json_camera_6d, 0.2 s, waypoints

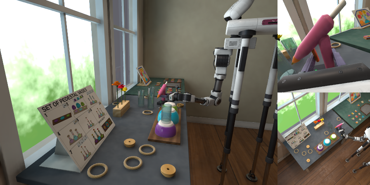R 212 24 1453, -80 -9 60, 60 -20 77, 52. Base. Camera 1255, 0 -97 -26
{"arm": {"position": [0.212, 0.024, 1.453], "rotation": [-0.056, -0.975, -0.215, 0.602, -0.205, 0.772], "gripper": 0.052}, "base": [0.000, 0.000, 0.000]}

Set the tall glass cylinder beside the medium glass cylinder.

{"arm": {"position": [0.212, 0.031, 1.455], "rotation": [-0.061, -0.975, -0.213, 0.602, -0.206, 0.772], "gripper": 0.051}, "base": [0.000, 0.000, 0.000]}
